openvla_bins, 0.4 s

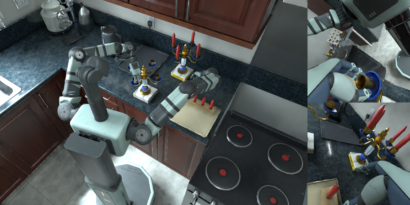R 263 -128 1404, -24 63 74, -12 -78 62, 74, tips 12 -4 104, 20 83 105, 5 83 105, -8 34 55. L -114 -143 1353, 2 62 78, -45 -69 56, 22, tips 12 -20 105, 21 -57 106, 4 -54 105, -8 -36 47. Base. Camera 1212, -1 -62 -78

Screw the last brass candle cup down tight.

128 128 128 128 128 128 235 128 128 128 128 128 128 128 128 128 128 128 128 128 128 128 128 128 128 95 128 132 129 128 124 128 128 124 128 128 128 128 128 128 128
